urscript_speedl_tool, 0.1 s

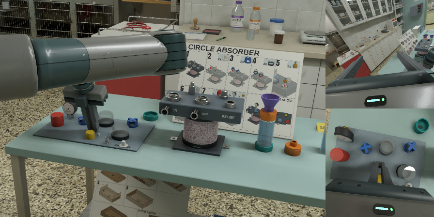R -215 549 1197, 9 94 34, 97 -1 -24, 11. L -518 132 1316, 81 20 55, 53 17 -83, 128. Base. Camera 575, 1 37 93, 100 -3 0

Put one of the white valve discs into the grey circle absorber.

speedl(in_tool([0.063, 0.010, -0.173, -0.03, 0.06, 0.18]), a=5) # right
rq_move(238) # right
speedl(in_tool([0.000, 0.000, 0.000, 0.00, 0.00, 0.00]), a=5) # left
rq_move(0) # left
set_base([0.000, 0.000, 0.00])
